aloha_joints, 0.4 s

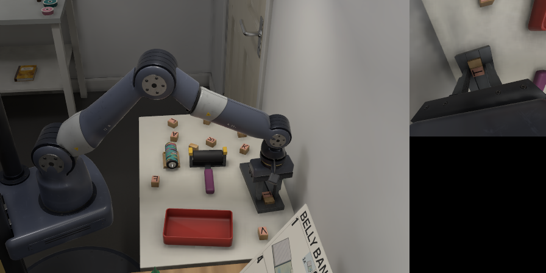R joints 30 54 59 0 68 -104, 558 -282 30, -1 1 -100, -96 27 1, 39. Torso joints 416. Base. Camera -64 -1048 1000, 37 69 -62, 88 -47 1
[0.518, 0.935, 1.032, 0.007, 1.186, -1.817, 0.35, 0.416, 0.000, 0.000, 0.000]

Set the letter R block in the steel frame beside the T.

[0.517, 0.900, 1.013, 0.007, 1.238, -1.789, 0.35, 0.416, 0.000, 0.000, 0.000]
